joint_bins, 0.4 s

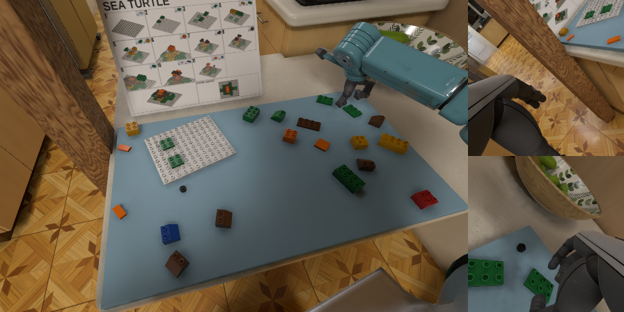R joints 65 64 -49 87 36 -100 98, 539 -552 49, 0 0 -100, 7 -100 0, 26, tips 16 18 107, 16 75 108, 6 44 74. L joints 99 102 -82 129 90 -53 3, 428 383 138, 0 0 -100, -91 42 0, 96, tips 15 12 123, 21 -106 124, 4 -106 125. Torso joints 171. Base. Head -24 52. Camera 199 -30 470, 56 -25 -79, -41 -91 0

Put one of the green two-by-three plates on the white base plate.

115 131 128 122 127 146 131 70 128 128 128 128 128 128 128 128 128 128 128 128 128 128 128 128 255 128 128 128 128 128 128 128 128 128 128 128 128 128 128 128
